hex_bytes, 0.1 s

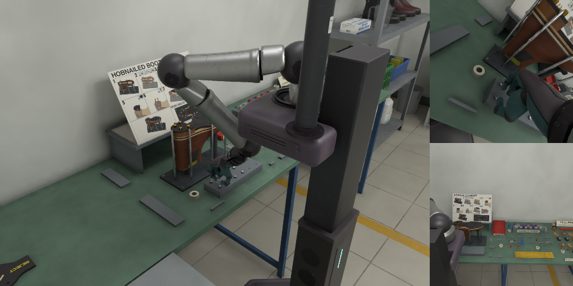R 14 793 1095, -2 100 2, -73 -3 69, 9, tips 17 30 107, 18 64 107, 6 43 74, -10 40 66, -22 38 59. Base. Camera 846, 0 49 87, 100 0 0

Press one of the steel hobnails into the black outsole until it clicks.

8007FE83F800800800E81800800800800800800800800800800800800800800800800800800
